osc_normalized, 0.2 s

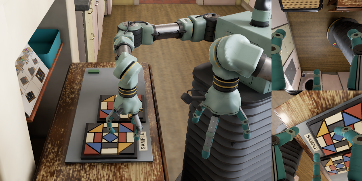R 548 -53 879, 0 0 -100, 11 -99 0, 90, tips 0 -53 146, 46 26 146, -46 26 147. L 466 277 1052, 0 0 -100, 0 -100 0, 142, tips 0 82 147, 71 -41 147, -71 -41 147. Base. Camera 1002 745 1600, -44 -73 -52, -86 51 1

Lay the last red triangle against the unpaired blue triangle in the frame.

done
